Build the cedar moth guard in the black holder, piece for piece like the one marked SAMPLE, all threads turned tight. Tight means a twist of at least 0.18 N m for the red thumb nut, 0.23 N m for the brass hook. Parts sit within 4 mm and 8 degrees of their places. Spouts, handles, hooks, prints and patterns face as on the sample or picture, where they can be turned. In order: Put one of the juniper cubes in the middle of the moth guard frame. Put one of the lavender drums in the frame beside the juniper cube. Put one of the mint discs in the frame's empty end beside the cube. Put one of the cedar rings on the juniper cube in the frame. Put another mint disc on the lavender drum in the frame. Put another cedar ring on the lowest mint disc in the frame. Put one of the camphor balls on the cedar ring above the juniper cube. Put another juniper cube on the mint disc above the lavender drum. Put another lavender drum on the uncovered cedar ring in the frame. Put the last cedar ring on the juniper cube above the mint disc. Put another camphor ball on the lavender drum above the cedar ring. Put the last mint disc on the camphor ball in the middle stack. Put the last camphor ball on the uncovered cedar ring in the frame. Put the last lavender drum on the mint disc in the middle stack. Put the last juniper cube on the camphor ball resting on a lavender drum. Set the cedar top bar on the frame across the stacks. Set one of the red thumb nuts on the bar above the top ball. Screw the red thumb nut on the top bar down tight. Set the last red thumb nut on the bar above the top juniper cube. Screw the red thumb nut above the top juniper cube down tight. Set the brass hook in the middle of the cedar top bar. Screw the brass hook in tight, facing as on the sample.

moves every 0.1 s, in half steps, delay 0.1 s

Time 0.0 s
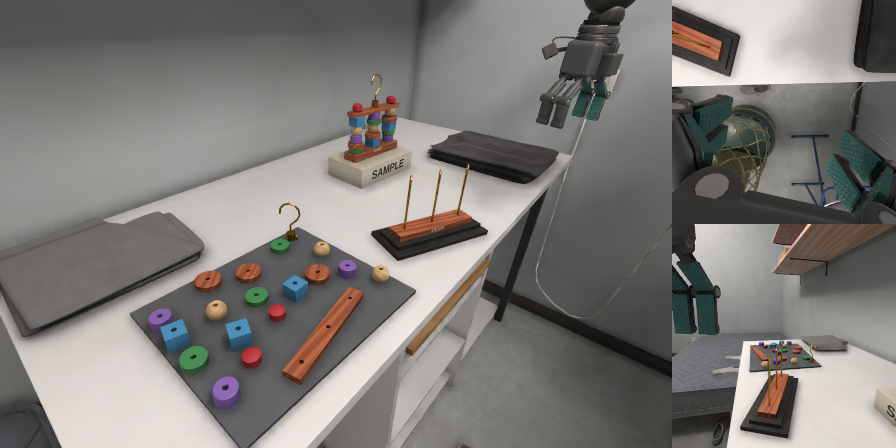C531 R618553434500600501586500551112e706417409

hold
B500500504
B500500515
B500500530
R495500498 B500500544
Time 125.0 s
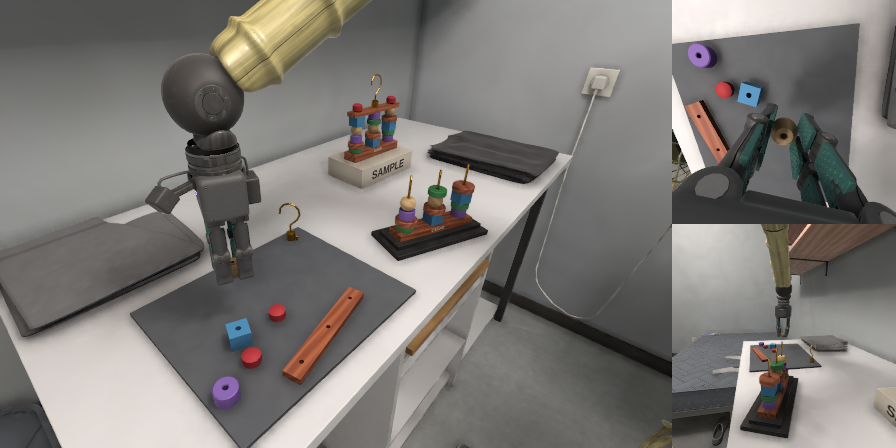C531 R468581355499600500456499590027e564461403

R605476539e571446552
R605480539e573450551
R606480541e576454551
R606480546e579458548
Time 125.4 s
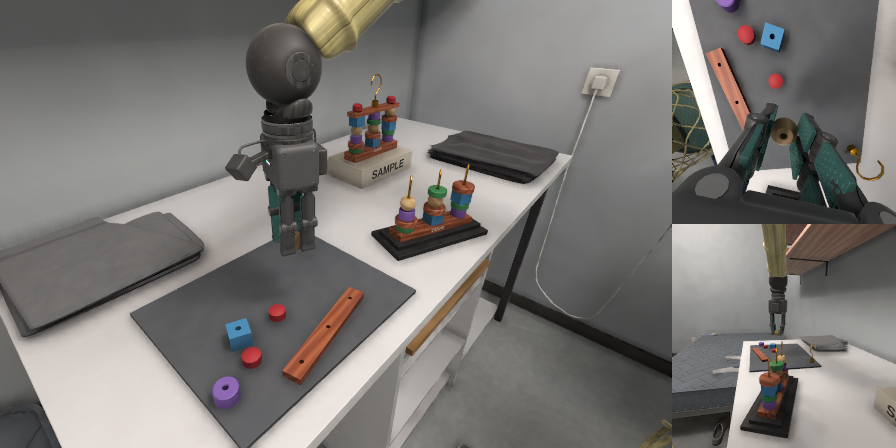C531 R491576363499600500456500590027e580449414

R604482550e581464549
R603482552e586466548
R598482555e589472548
R596482560e593476549
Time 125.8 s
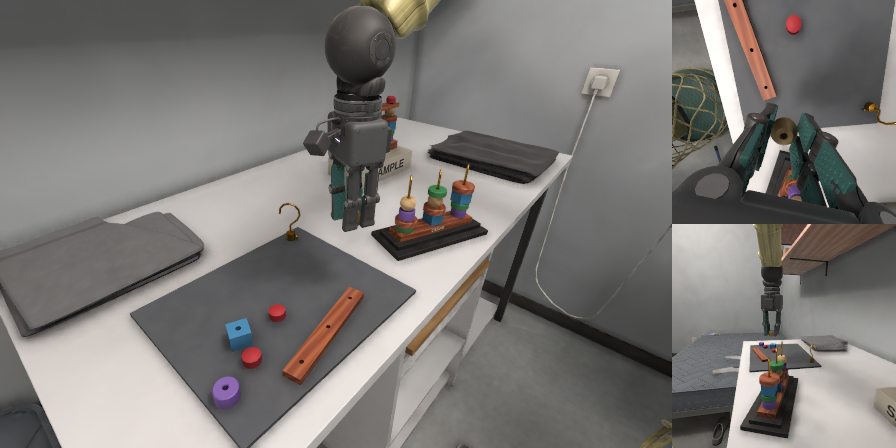C531 R513571374499600500456500590027e599441424

R595480564e598482550
R593480568e603486549
R590482570e606492546
R585482572e609498544
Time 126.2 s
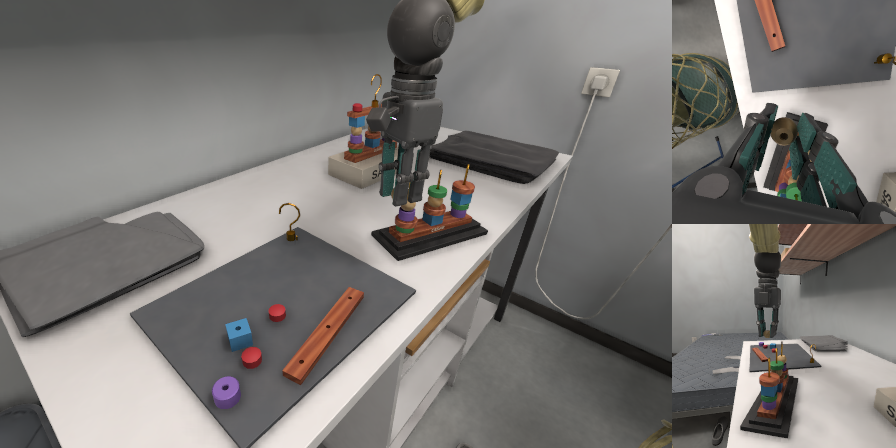C531 R532567388499600500456500590027e621438435

R584482576e613504542
R582482580e617510541
R579482580e618514536
R579484580e618520533
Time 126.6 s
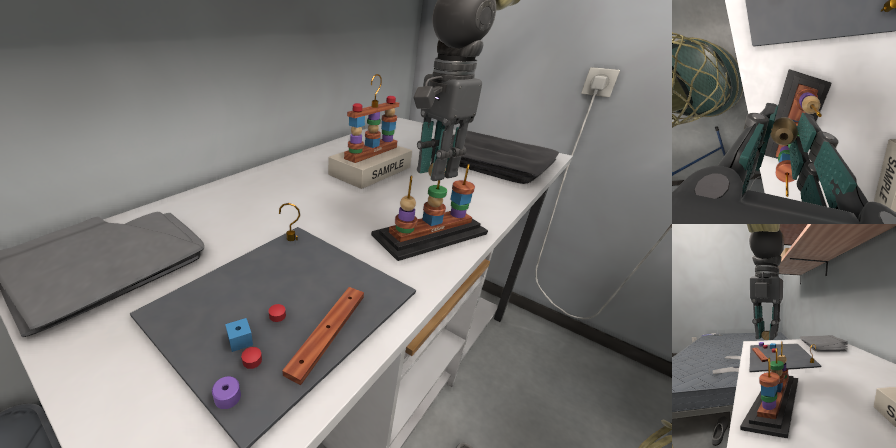C531 R550563404499600499456500590027e647440444

R577488577e615526530
R570496572e602530523
R550512552
R528520529
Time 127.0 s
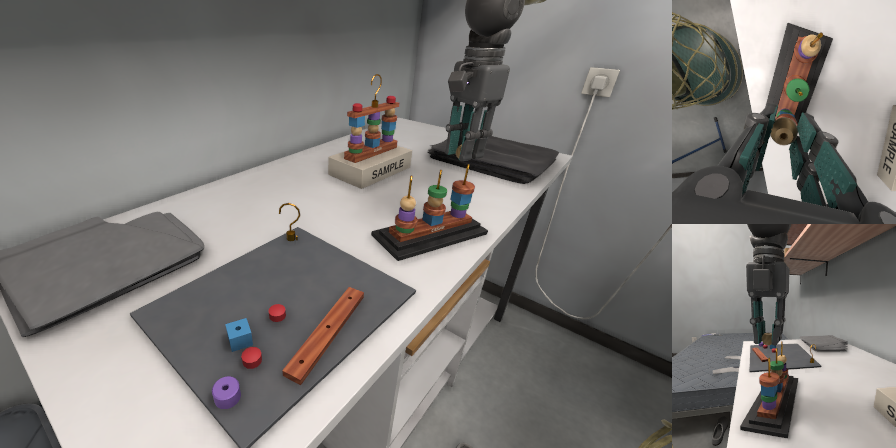C531 R564561419499600499456500590027e665445449

R510516512
hold
hold
hold
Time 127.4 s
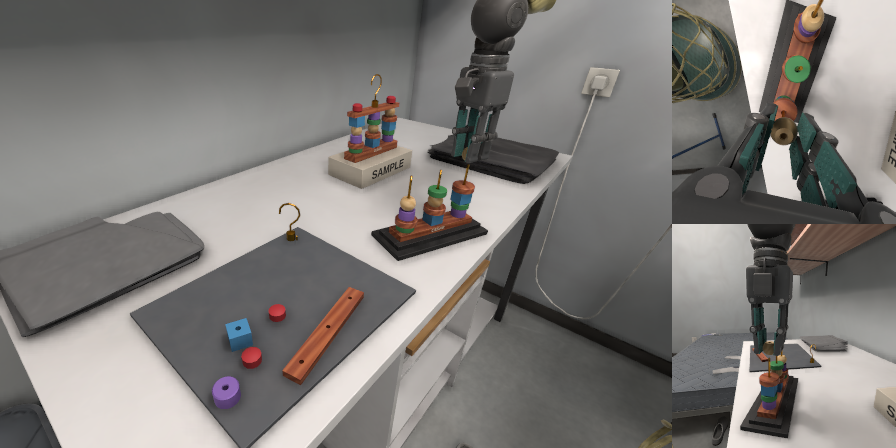C531 R568564423500600500456500590027e669447450

R502508499
R502516499
R502520499
R500522500
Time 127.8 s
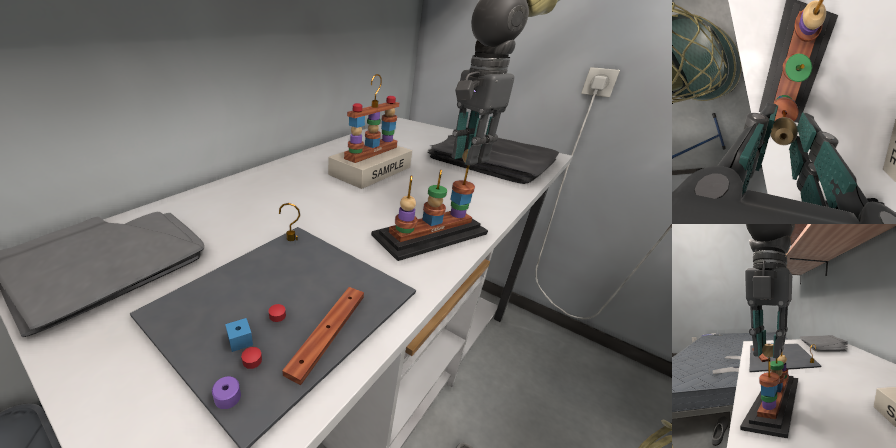C531 R568566423500600500457500590027e668448450

R500534500e485514510
R500544500e481518511
R502542499e478514508
R502532499
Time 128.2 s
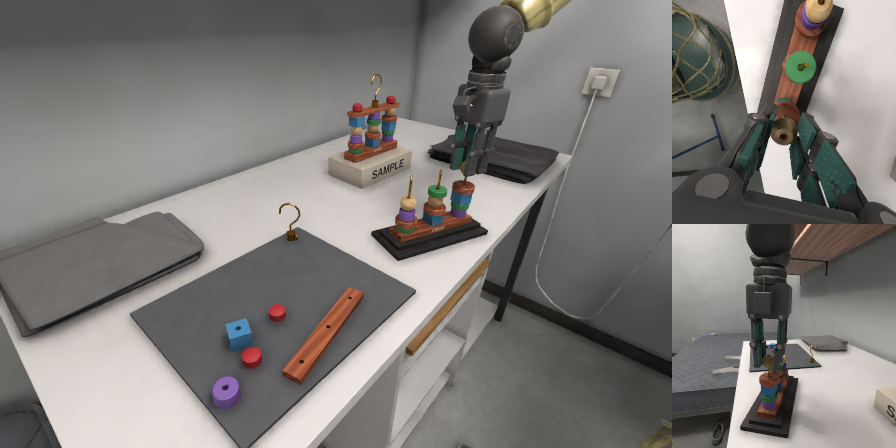C531 R568574423500600500456500590027e664450452

R500516497
hold
R500498500
hold
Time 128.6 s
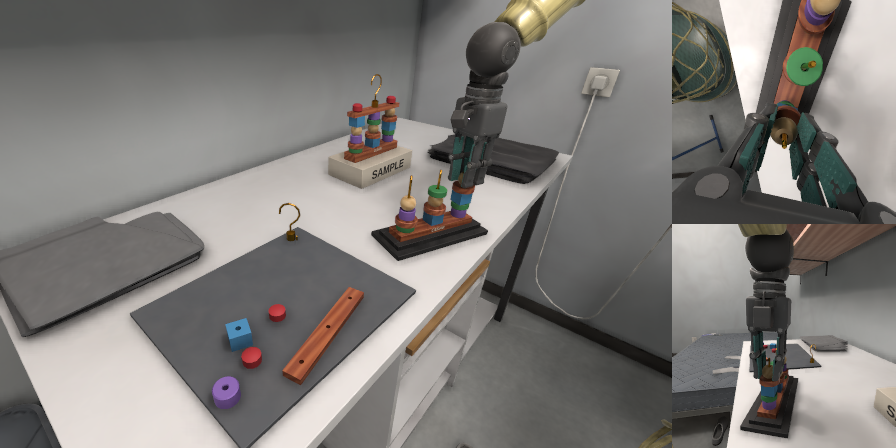C531 R568577423500600500457500590027e662451453

hold
hold
R500498500500498500515
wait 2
R499500498
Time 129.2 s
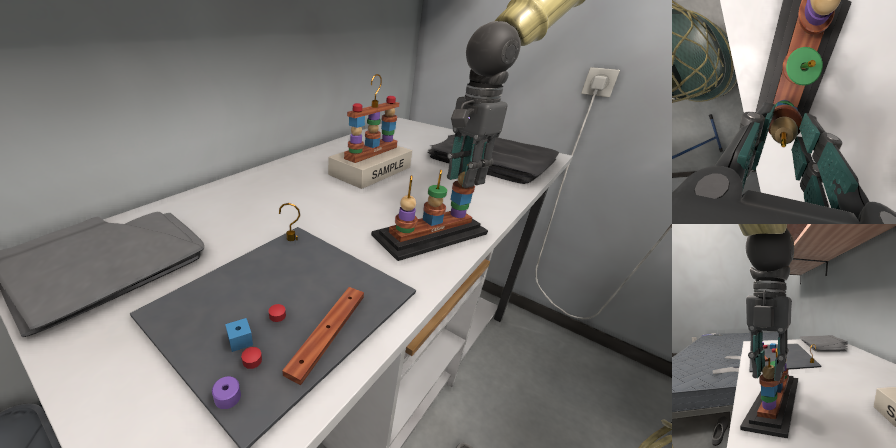C531 R569577423500600500456500590042e663451453

hold
hold
hold
R500482500
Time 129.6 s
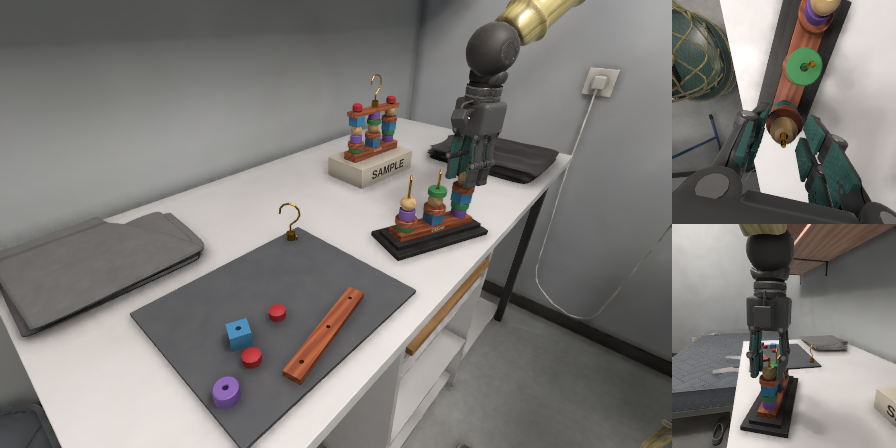C531 R568577423500600500456500590042e662451453

R499462496
R490440482e514478485
R479430463e499470480
R462448438e459460474
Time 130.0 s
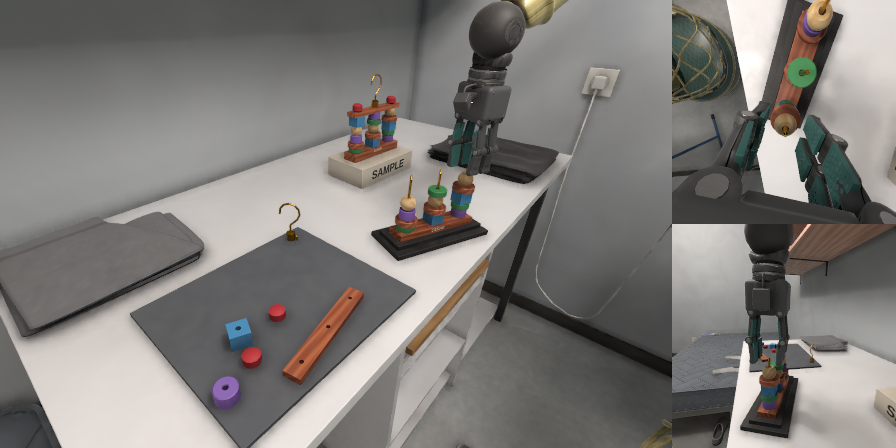C531 R566566419500600500456500590042e664446450

R447476417500500500504e419458470
R440500406e395464467
R441514403e386474466
R443520406500498500500e386482463
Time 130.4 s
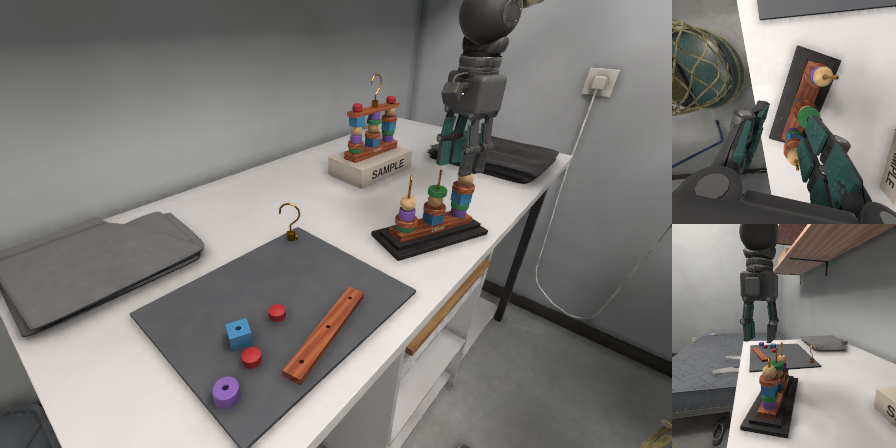C531 R554564400500600501456499590046e644438442

R442522408e388486459
R439522405498498501500e387492455
R437522406498498501500e390496452
R436522410498496501500e393502450
